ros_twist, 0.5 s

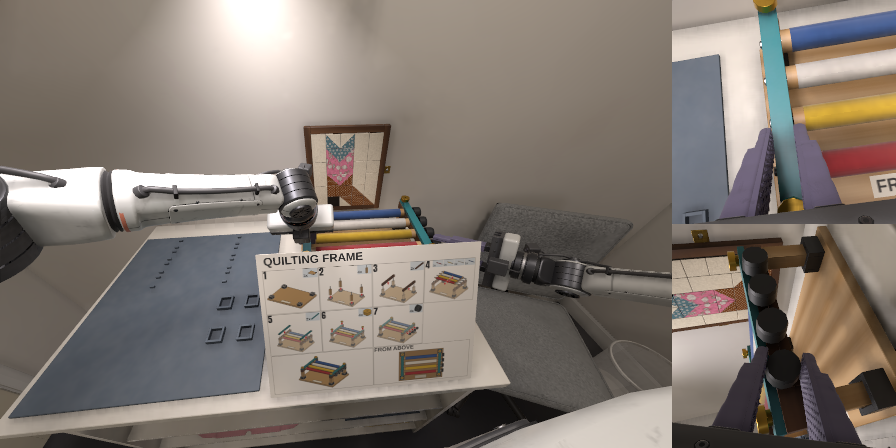R 482 -418 126, 80 55 -24, -34 7 -94, 33. L 583 -78 152, 49 -10 -86, -22 -98 -1, 21. Base. Head -17 40. Camera 152 -25 564, 73 -23 -64, -30 -96 0

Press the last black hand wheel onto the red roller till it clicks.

right_twist: {linear: {x: -0.004, y: -0.014, z: -0.002}, angular: {x: -0.02, y: 0.01, z: -0.04}}
right_gripper: {position: 0.000}
left_twist: {linear: {x: 0.007, y: 0.016, z: 0.000}, angular: {x: 0.04, y: -0.02, z: 0.04}}
left_gripper: {position: 0.001}
cmd_vel: {linear: {x: 0.000, y: 0.000}, angular: {z: 0.000}}
head: {pan: 0.00, tilt: 0.00}
